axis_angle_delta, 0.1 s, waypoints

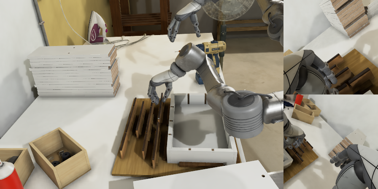R 462 -371 269, 0 0 -100, 100 0 0, 104, tips 9 -10 133, 25 112 135, 7 113 135, -11 113 131. L 624 -190 82, 8 -2 -100, -96 28 -8, 9, tips 16 -38 134, 25 -63 135, 6 -63 135, -11 -64 131. Base. Camera 790 760 676, -8 -86 -51, -99 15 -9

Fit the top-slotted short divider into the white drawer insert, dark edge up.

right position: 0.1 0.0 0.0; rotation: -0.44 -0.90 0.05 0.1
left position: 0.0 0.1 -0.2; rotation: -0.97 -0.20 0.15 0.1; gripper: 0.5; thumb: 0.0 0.0 0.1; index: 0.0 -0.1 0.0; middle: 0.0 -0.1 0.0; ring: 0.0 0.0 0.0
base: 0.0 0.0 0.0
